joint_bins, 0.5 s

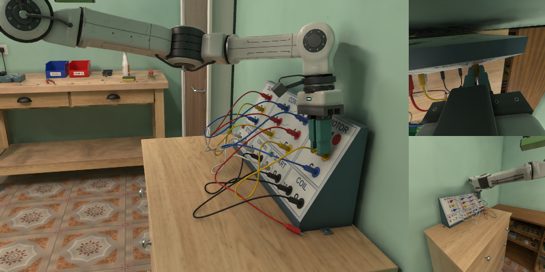R joints -14 76 73 55 -77 -86 -45, 938 -221 175, 3 -22 -98, 11 -97 22, 12. Torso joints 593. Base. Camera 543 -863 451, 20 92 -33, 98 -21 1

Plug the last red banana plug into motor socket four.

128 128 128 128 128 128 128 64 128 128 128 128
